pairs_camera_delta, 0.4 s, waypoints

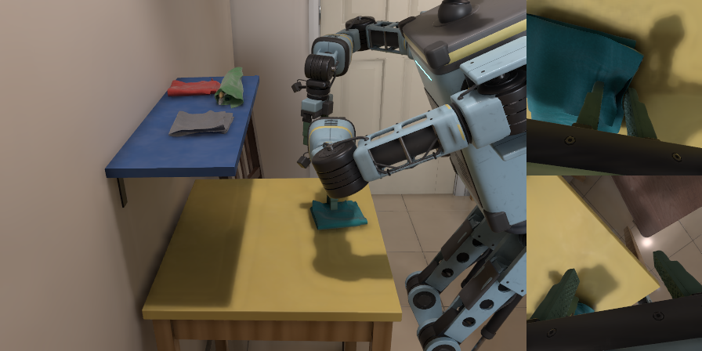R 156 -119 1544, -2 90 44, 55 -36 75, 92. L 190 76 1415, 4 93 36, -10 -35 93, 26. Base. Camera 715, -5 -90 -44

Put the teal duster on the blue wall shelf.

R: position x=+0 y=+0 z=+0 | L: position x=-1 y=-4 z=+8 rotation rx=+1.5 ry=+0.0 rz=-0.1 | base forward=+0 left=+0 turn_left=+0.0
